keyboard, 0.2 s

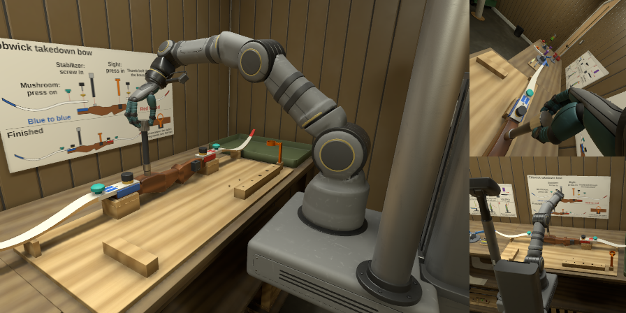R -255 139 753, -1 100 0, -73 0 -69, 26, tips 14 18 105, 20 56 106, 5 57 105. Base. Camera 388, 1 29 96, 100 -3 0

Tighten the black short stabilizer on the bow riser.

> x16 thumb 1 14 -3 index 0 0 -1 middle 0 -4 -1
